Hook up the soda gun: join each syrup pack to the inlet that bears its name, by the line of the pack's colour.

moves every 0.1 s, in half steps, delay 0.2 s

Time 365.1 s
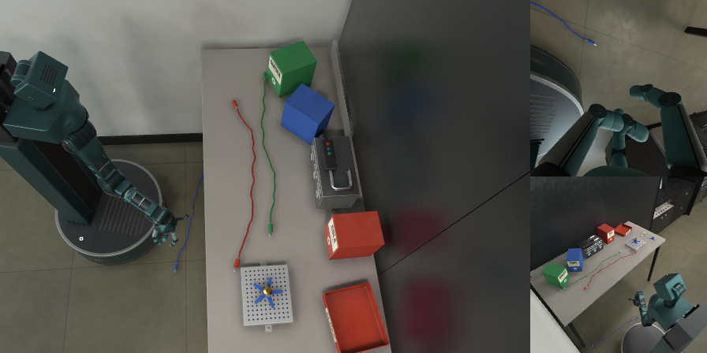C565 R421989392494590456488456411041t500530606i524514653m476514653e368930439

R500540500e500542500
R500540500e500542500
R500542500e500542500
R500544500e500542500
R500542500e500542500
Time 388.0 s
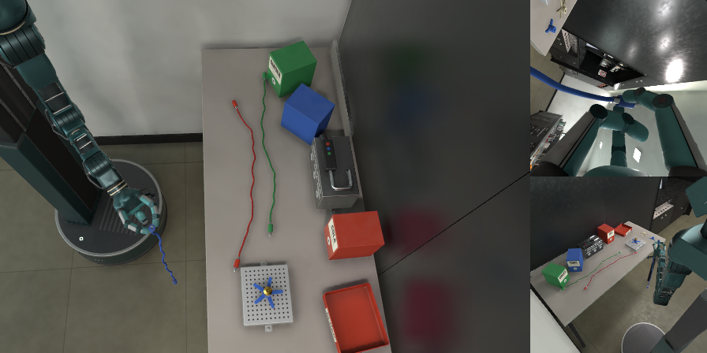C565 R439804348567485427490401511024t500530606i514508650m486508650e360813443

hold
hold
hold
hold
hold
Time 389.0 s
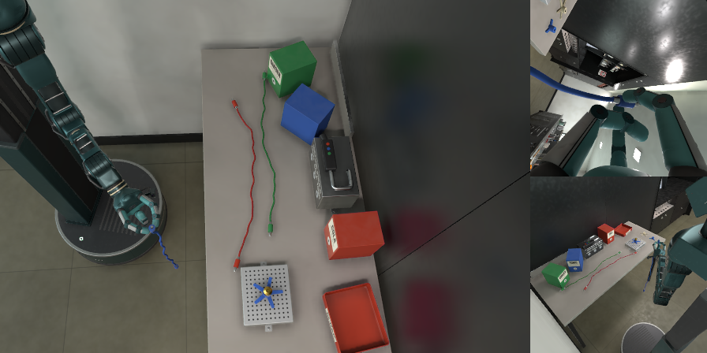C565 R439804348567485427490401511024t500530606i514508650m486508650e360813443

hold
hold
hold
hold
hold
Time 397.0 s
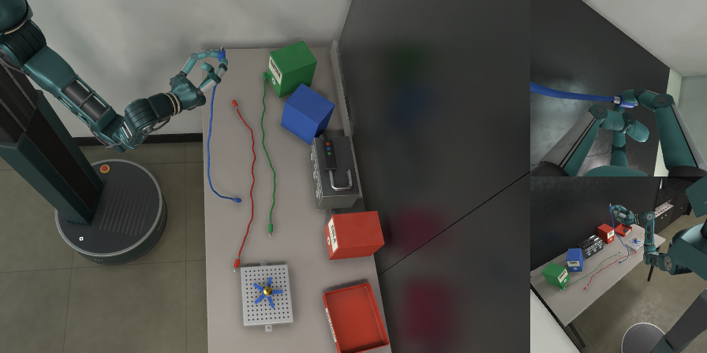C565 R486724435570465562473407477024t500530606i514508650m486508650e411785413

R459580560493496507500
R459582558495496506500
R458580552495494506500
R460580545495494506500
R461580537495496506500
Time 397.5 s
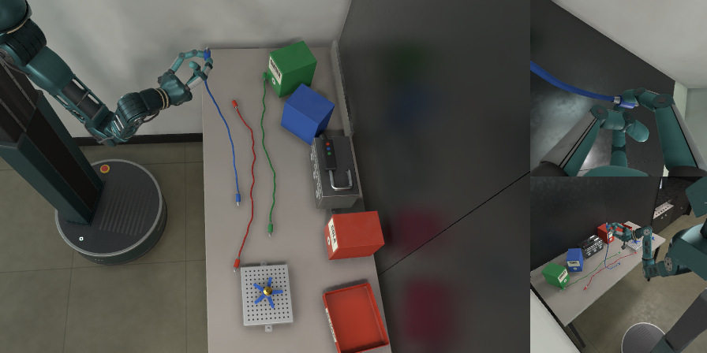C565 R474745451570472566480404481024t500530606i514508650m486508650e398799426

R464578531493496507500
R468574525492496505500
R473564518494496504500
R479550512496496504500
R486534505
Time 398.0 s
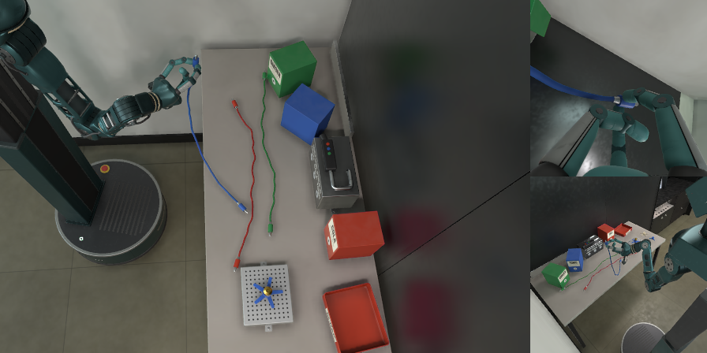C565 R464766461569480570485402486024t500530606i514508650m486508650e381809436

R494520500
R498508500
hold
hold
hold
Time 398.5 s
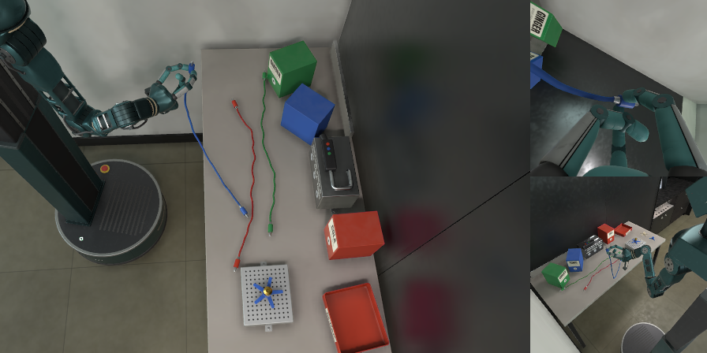C565 R461775463568482571487402487024t500530606i514508650m486508650e374811439

hold
B506500503
B515500509
B527500516
B537501522
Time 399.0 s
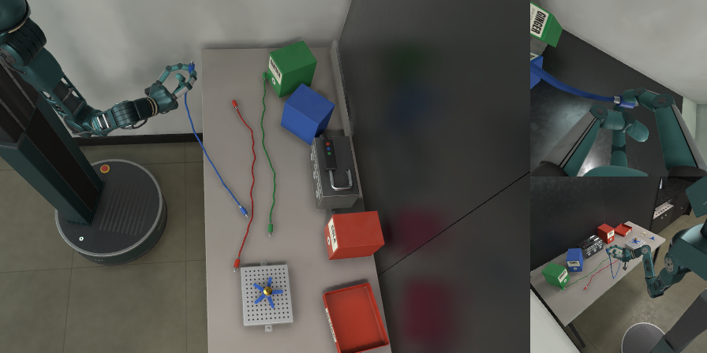C565 R461774463567482572487402487024t500530606i514508650m486508650e375811439

B547501527
B554502531
R504502502 B560502534
B565502537
B568502538
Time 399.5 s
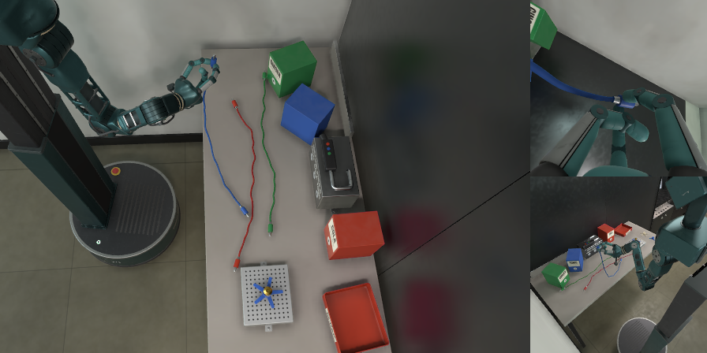C565 R480774471561482577488402486024t500530606i514508650m486508650e396811440

B569503540
B567503539
B564502536
B560502532
B554502531
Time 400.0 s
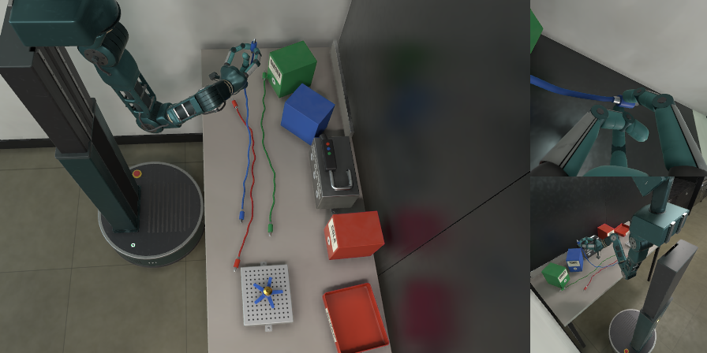C565 R511775489550482585491402485024t500530606i514508650m486508650e432811446

B546501527
B536501520
B526501514
B515501508
R493496496
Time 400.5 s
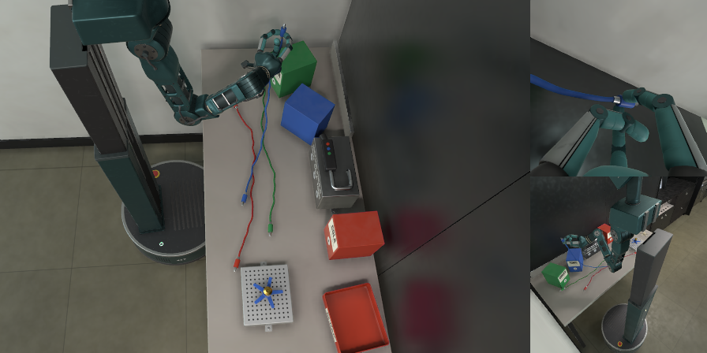C565 R534775505540482590493402484024t500530606i514508650m486508650e459811454

hold
hold
R498500499
hold
hold
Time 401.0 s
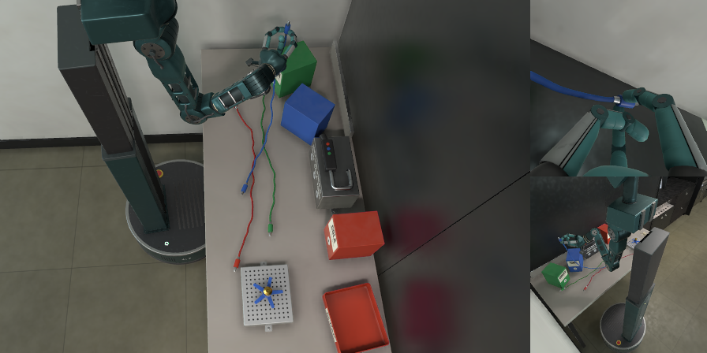C565 R535774506539482590492402484024t500530606i514508650m486508650e462811455

hold
hold
hold
hold
B500500500
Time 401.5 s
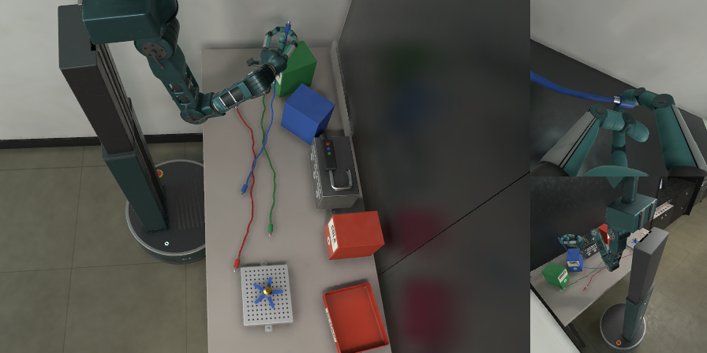C565 R536775507539482590493402484024t500530606i514508650m486508650e462811455

hold
R500504500499502502500
R498510499498504506500
R496520499499508512500
R495530496497512518500
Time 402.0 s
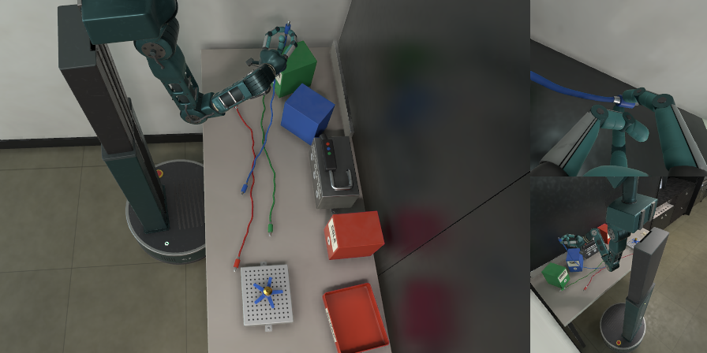C565 R536775507540482590493402484024t500530606i514508650m486508650e462811455

R495542496496516524500
R495550496496520528500
R493554496496522530500
R493556494496522530500
R493556494498522531500
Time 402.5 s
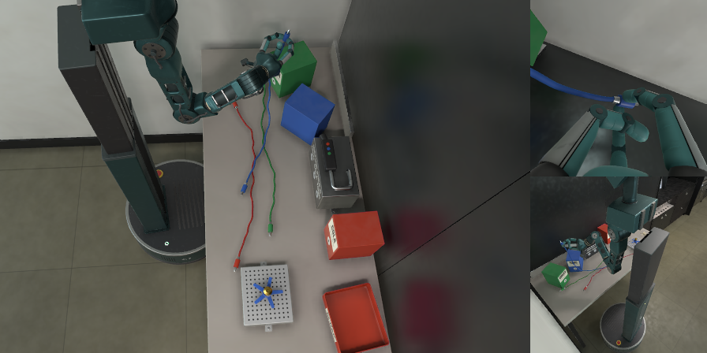C565 R535784506553493585509401486024t500530606i514508650m486508650e455812456

R493558494497522532500
R493558496497522532500
R495560496498524531500
R495560495498524531500
R493560494498524531500
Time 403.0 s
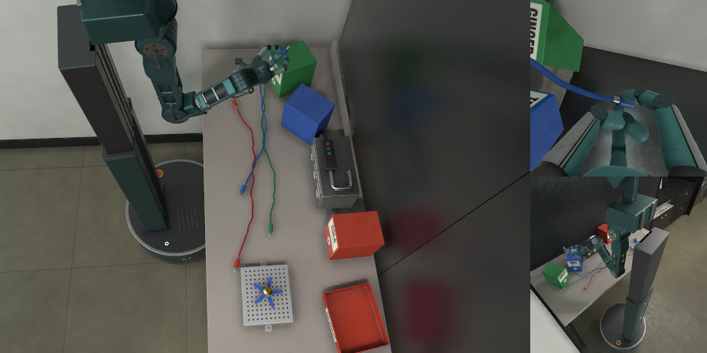C565 R534800504568512572533407484024t500530606i514508650m486508650e446813456

R493560494500524529500
R495562495500524529500
R495562495500524529500
R495564496500524529500
R495564495502524530500
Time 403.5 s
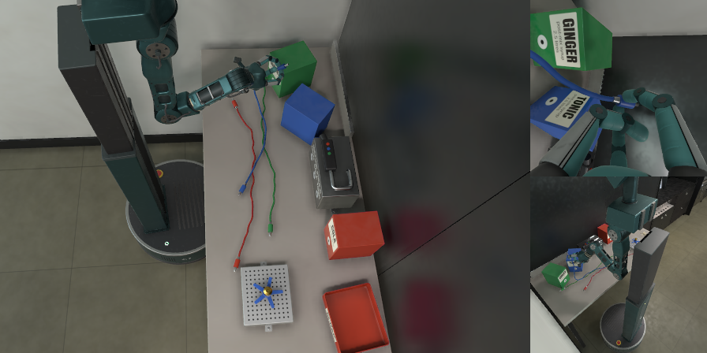C565 R533817502577532556553419475024t500530606i514508650m486508650e440813455

R493564494502526530500
R493564494503526528500
R495564495503526528500
R495566495505526528500
R495566495505526528500
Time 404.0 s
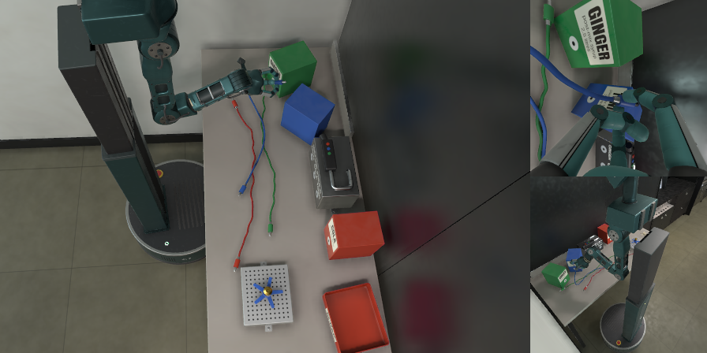C565 R531834500576552539564435460024t500530606i514508650m486508650e438813455

R495566495503526528500
R497564495503526528500
R495564495503526526500
R496560493504524524500
R497552495505520520500
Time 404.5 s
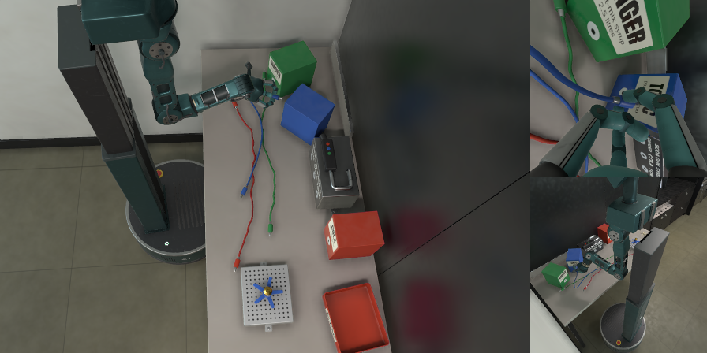C565 R530853498568569523566454441024t500530606i514508650m486508650e440813455

R499542496504516516500
R499528498501512511500
R499516498500508506500
R498508499
hold
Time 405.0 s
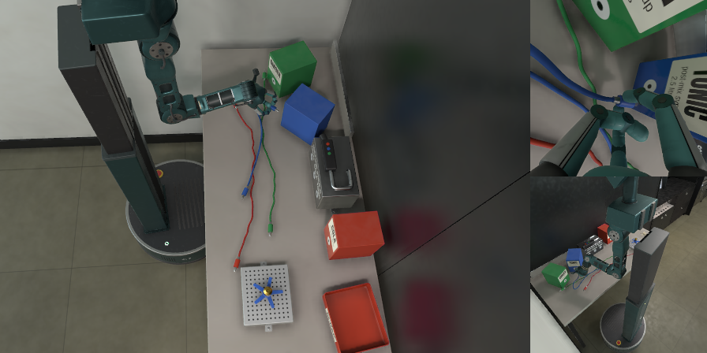C565 R529866497559579514562467429024t500530606i514508650m486508650e443813456

hold
hold
hold
hold
hold
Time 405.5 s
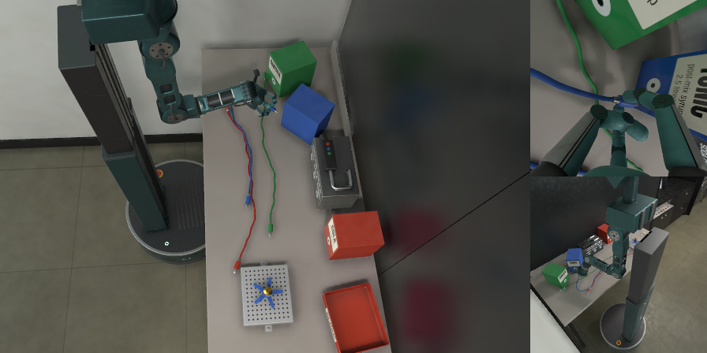C565 R529867497558580513561467428024t500530606i514508650m486508650e443813456

R507498504499500502500
R516498509
R529498516501498502500
R538498521
R538498519502498501500
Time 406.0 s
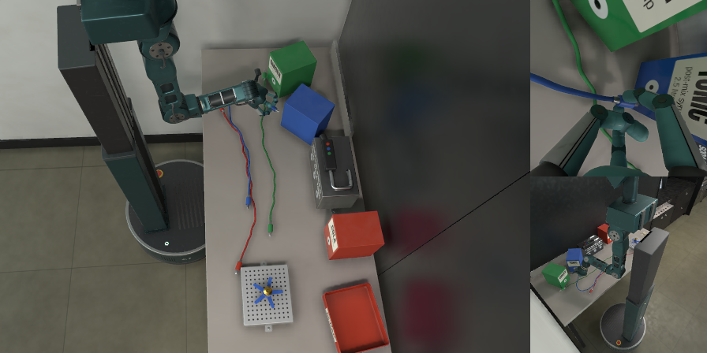C565 R530866498558580513561468428024t500530606i514508650m486508650e445813457

R529498514502498501500
R519498507
R510498503
hold
hold
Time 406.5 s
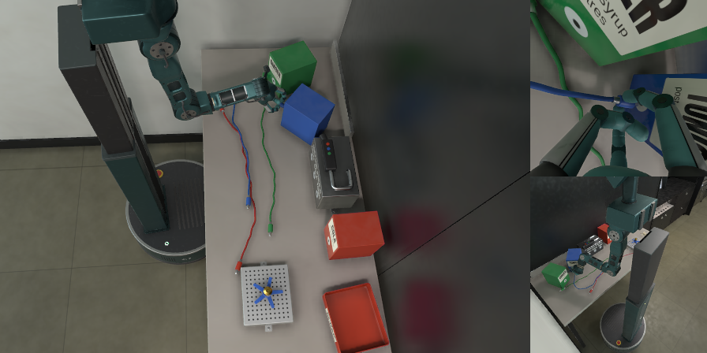C565 R538866502557581515563469428024t500530606i514508650m486508650e454812460

hold
hold
hold
R502500499
R507500496
R510500492501502502500
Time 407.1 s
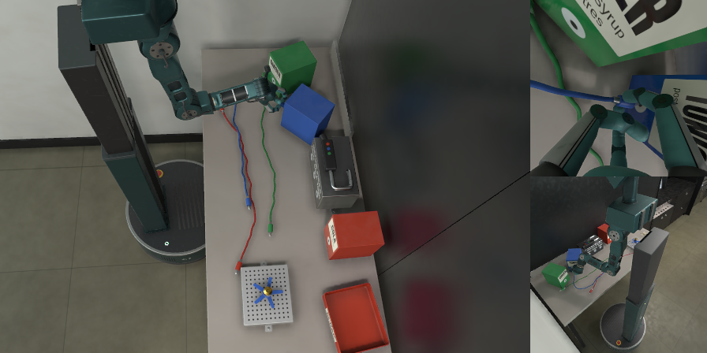C565 R539866502557581515563469428024t500530606i514508650m486508650e455812460

R513500491
R515500490
R518500488
R518500486
R519500484
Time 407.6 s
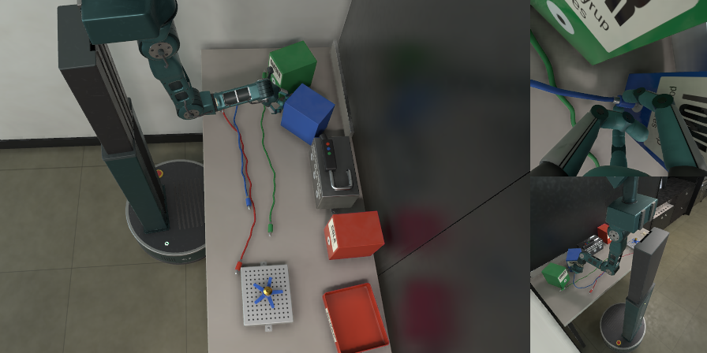C565 R541866500556581515562470428024t500530606i514508650m486508650e457812460

R519500484
R518498486
R515498490
hold
hold
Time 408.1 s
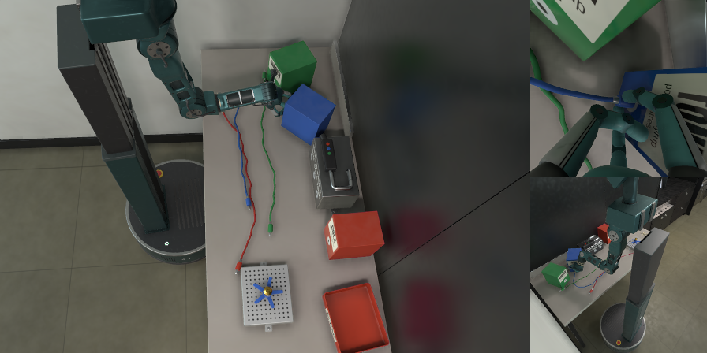C565 R544866498556582515563471428024t500530606i513508649m486508649e460811460

hold
hold
hold
hold
R499498502
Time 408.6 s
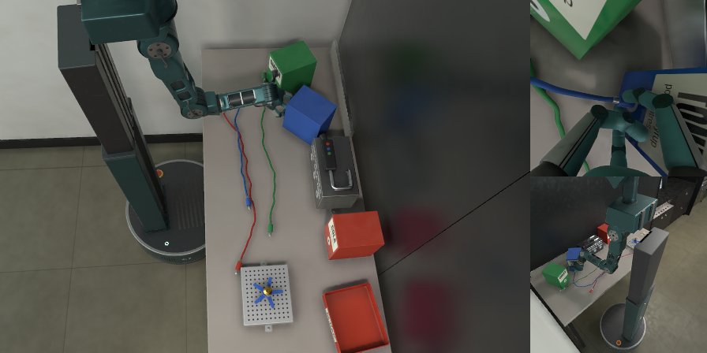C565 R546866497556582515563470428024t500530606i513508649m486508649e460811460

R497498503
R497498503
hold
R498498501
hold
hold
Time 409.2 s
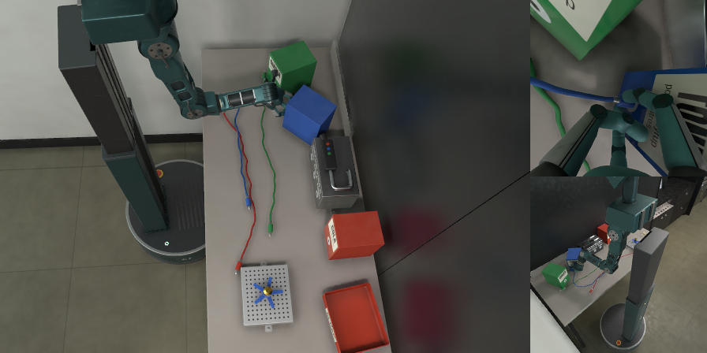C565 R545866497556581515562470428024t500530606i513508649m486508650e460811460

hold
Rt500499499i488493492m513493492
Ri508505498m492505498
Rt500499500
Rt500500501i508505498m492505498
Ri510506501m490506501
Ri505503504m495503504
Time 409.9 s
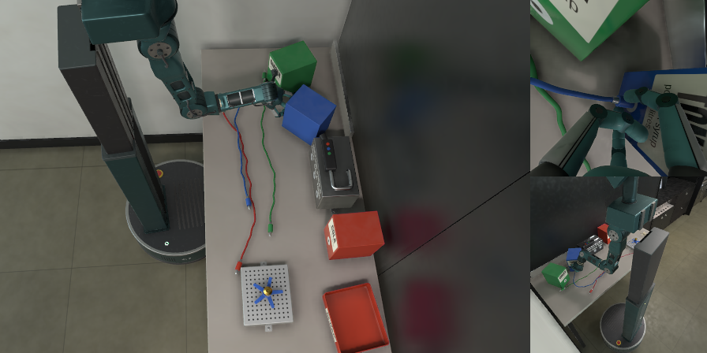C565 R545866498556581515562470428030t500529605i518510647m482510648e460811460

Ri501501504m499500504
Ri498499503m502499503
Ri498499502
hold
hold
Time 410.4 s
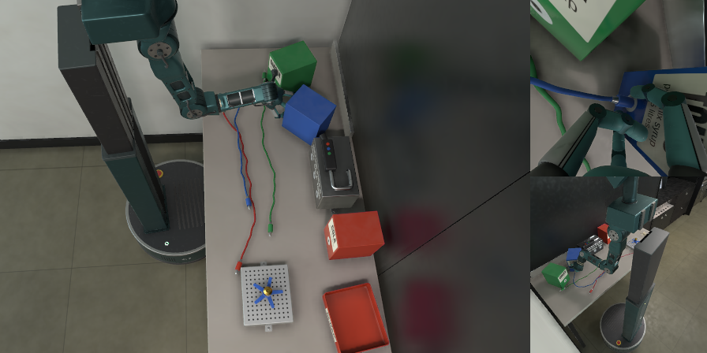C565 R545866497556581515562470428041t500529606i525514651m475514651e460811460

hold
hold
R498496501
R494490500
R487482503498496499500m500500501
R482476505496494499500
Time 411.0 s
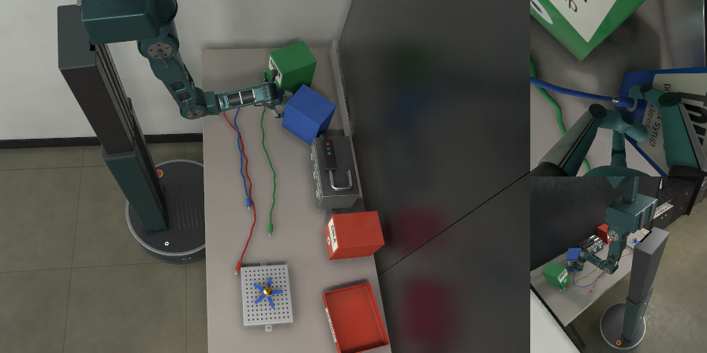C565 R545866497556581515562470428040t500529606i524514652m476514652e460811460

R475474508494488498500
R468478510490482497500
R465488513486474496500
R465496515484470498500
R467500516484468498500
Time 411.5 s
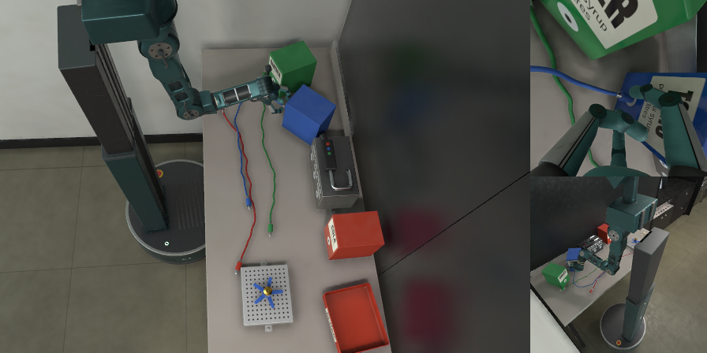C565 R539860499556581516568466435040t500529606i524514652m476514653e456812460

R468502518483468495500
R471504521483466495500
R475504524482466497500
R482502526480468497500
R484502529480468497500
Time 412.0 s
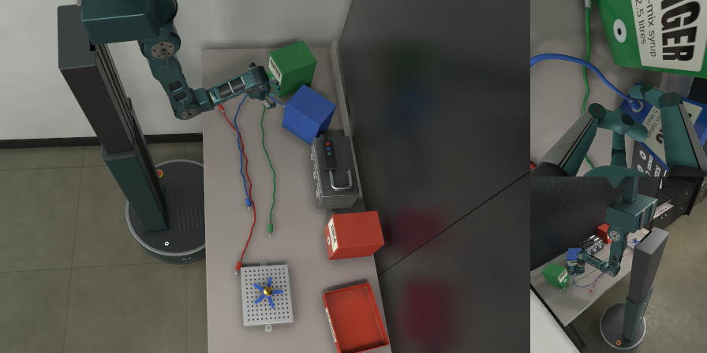C565 R531860504554582520581456463040t500529606i524514652m476514653e454812460

R487502534482468497500
R489502534483468495500
R487502534481466495500
R485502533481466495500
R485502533483468495500
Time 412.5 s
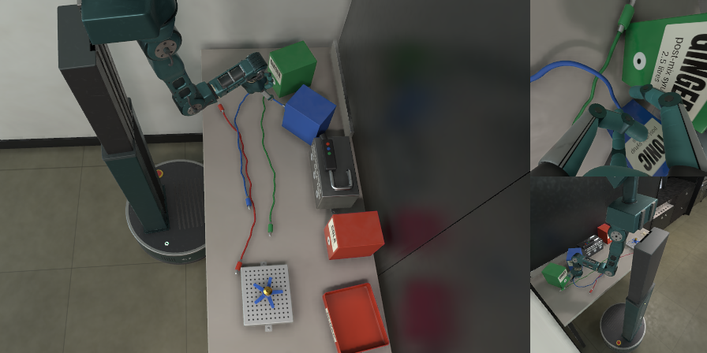C565 R526861512551584521586449496040t500529606i524514652m476514653e457812464

R486502529485470496500
R489502524486476496500
R490500520490480497500
R494500515492486498500
R496500507496492499500
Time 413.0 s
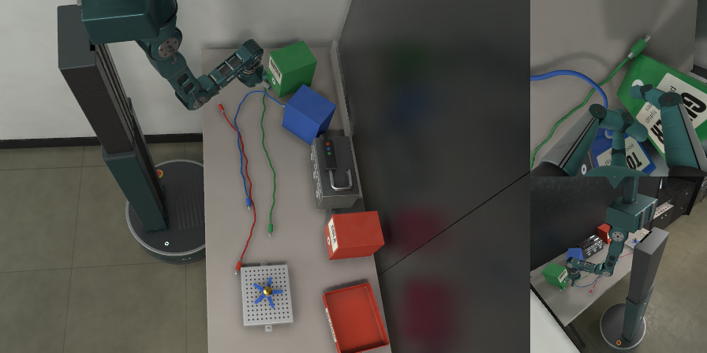C565 R523861520549585522580447528040t500529606i524514652m476514653e459810469

hold
hold
hold
hold
hold
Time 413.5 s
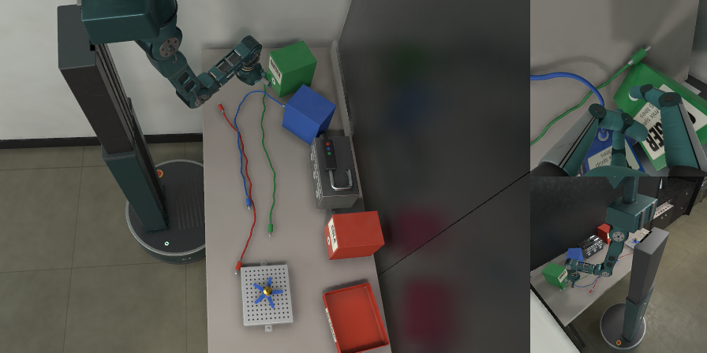C565 R521861522548585522577447535040t500529606i524514652m476514653e459810471

R508508500
R515520500
R525536501
R531546502
R525548501
R515544500
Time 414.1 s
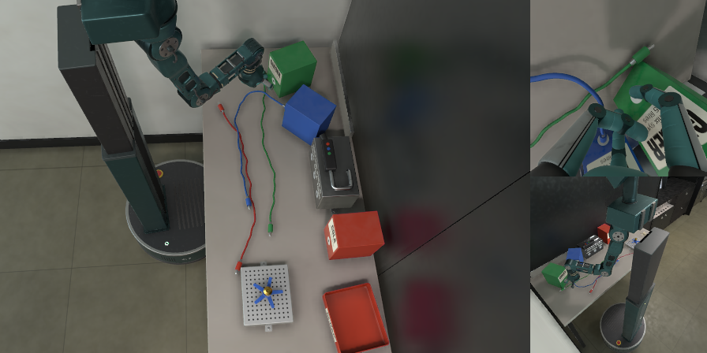C565 R524866522548585522577447535040t500529606i524514652m476514653e461810472

R504536501
R495524505
R483514510
R475506516
R468500520
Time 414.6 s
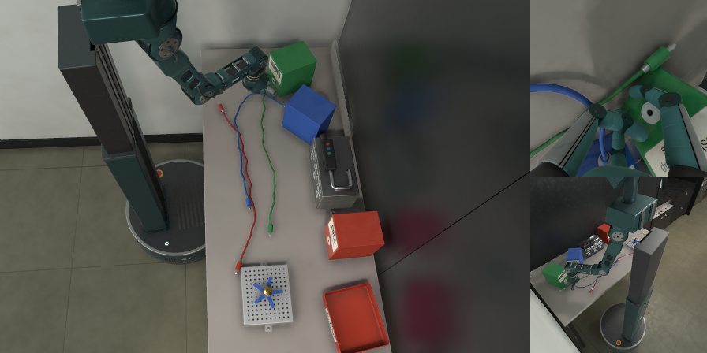C565 R528876522548585522577447535040t500529606i524514652m476514653e464809473

R461498522
R457500521
R456500517
R458500511500500500500
R462498508
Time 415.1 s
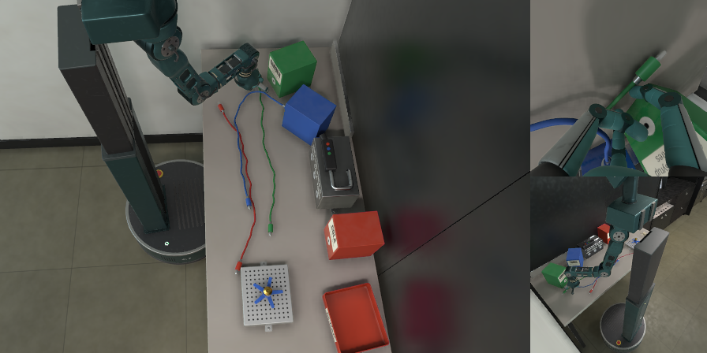C565 R519877527548585522577447535040t500529606i524514652m476514653e460810473

R478492504
R495486503
R504486501
R508486502
R506490502
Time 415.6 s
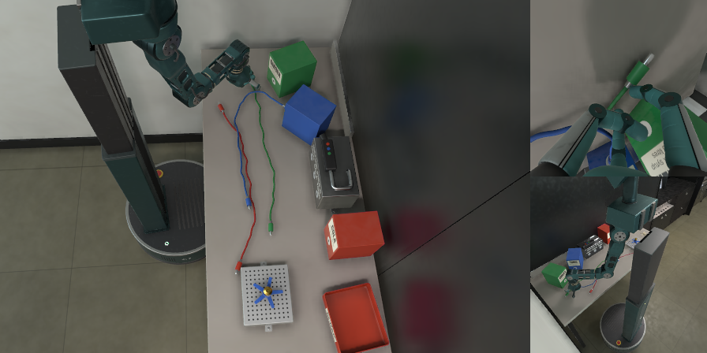C565 R511875529548585522577447535039t500529606i524514652m476514653e456811472

hold
hold
hold
hold
R500496500
R500490500500496500500
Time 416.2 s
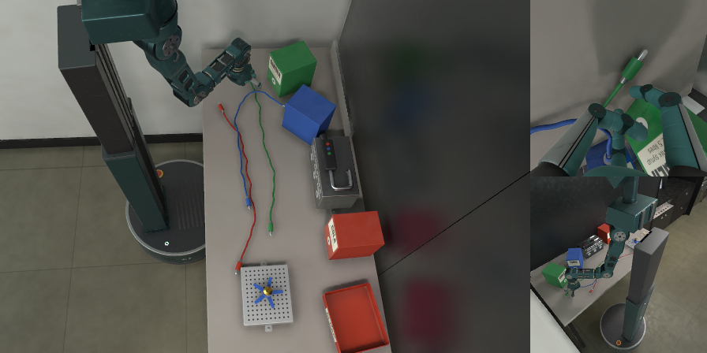C565 R512873530548585522577447535040t500529606i524514652m476514653e457810472

R498486499500490500500
R498486499500486500500
R498488501498478499500
R496488501498472499500
R496492501498466499500
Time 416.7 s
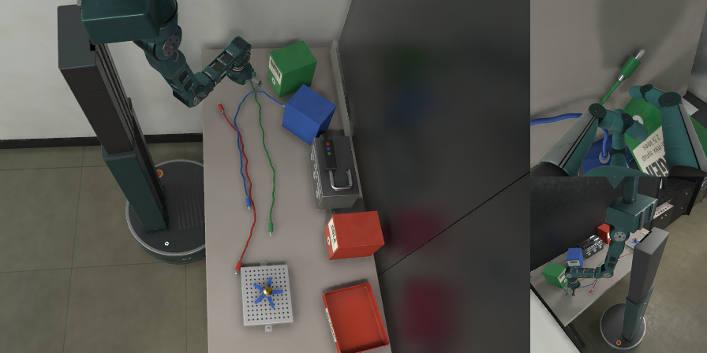C565 R512871530547585525575447540040t500529606i524514652m476514653e457811472

R496496501500464500500
R496496501500462500500
R496496501498462499500
R495496503498462499500
R497496503498462499500
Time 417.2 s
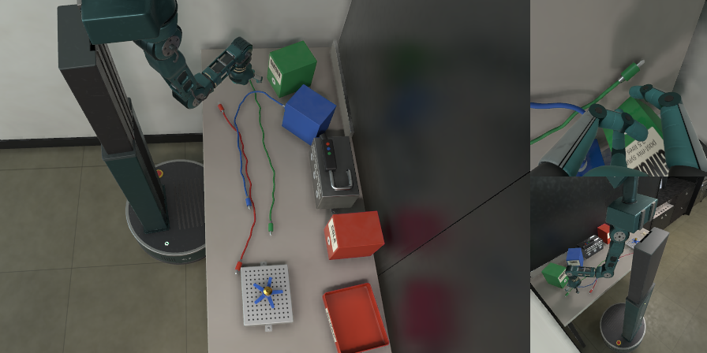C565 R511869531537585537559447561040t500529606i524514652m476514653e456811470

R497496503500462500500
R495496503500462500500
R496496501500464500500
R498496501500464500500
R499496504498462499500
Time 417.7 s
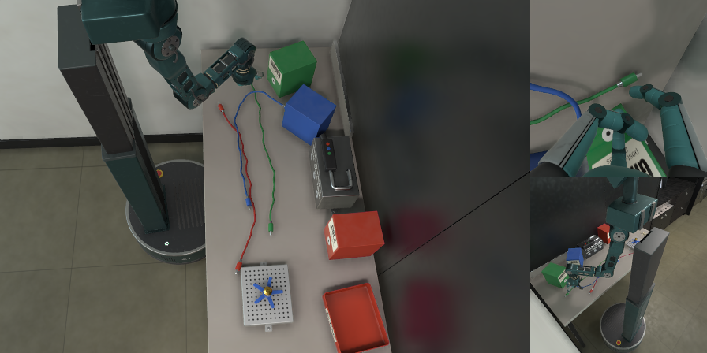C565 R509868531522585547534448578039t500529606i524514652m476514653e457811470

R498496506498462499500
R498496506500462500500
R501496504500462500500
R503496505500464500500
R504496507500464500500
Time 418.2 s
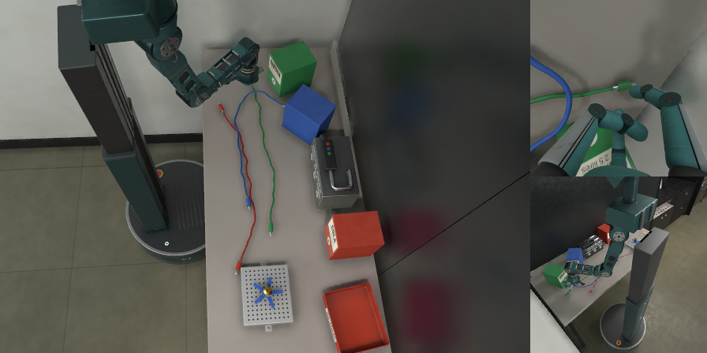C565 R508867533505586551506449586040t500529606i524514652m476514653e459810472

R506496508500464500500
R508496508499466502500
R510496509499472502500
R508498508499478502500
R507498506500486500500
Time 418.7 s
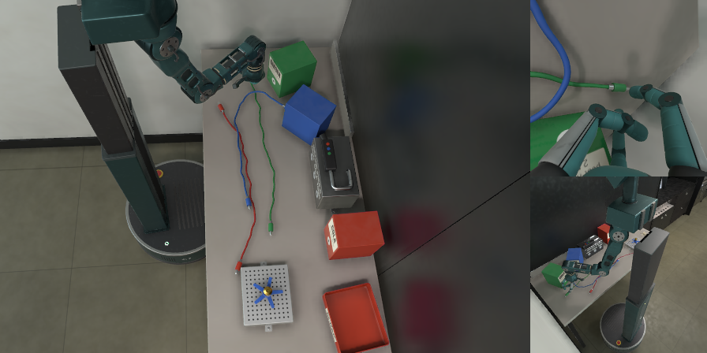C565 R509866534488586550478449583040t500529606i524514652m476514653e464808475

R503500503500492500500
hold
hold
hold
hold
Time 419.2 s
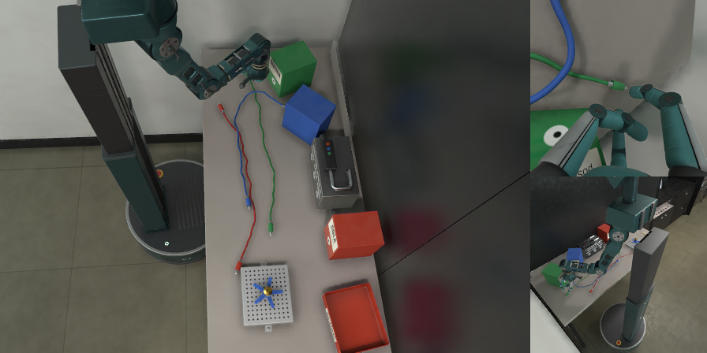C565 R510865536481586548468449580040t500529606i524514652m476514653e467807478

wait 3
R500508500
R498520501500502500500
R497532503502504501500
R495540505502504501500
R497538503500504500500
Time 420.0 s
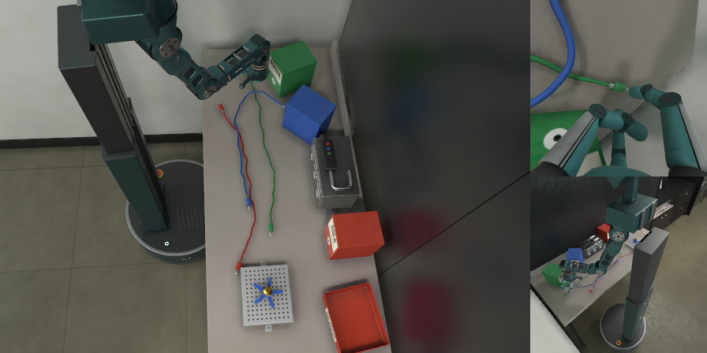C565 R510867536481586548469449580040t500529606i524514652m476514653e467807478

R498530501
R500520500
R500512500
R502506501
R500502500
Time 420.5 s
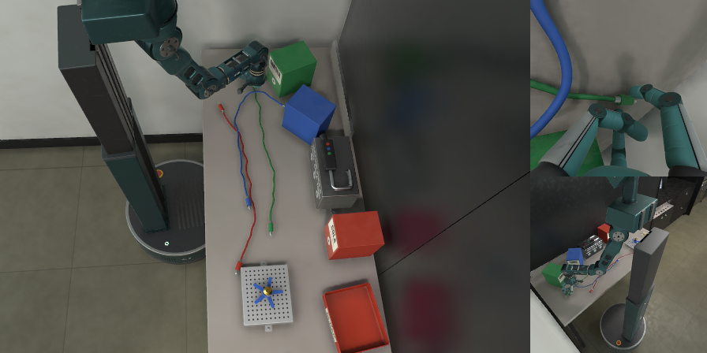C565 R509876537482585549471448580039t500529606i524514652m476514653e467807478

hold
hold
Ri491495500m509495499
Ri485491495m515492496
Ri482490491m518490491
Ri483490490m517490490
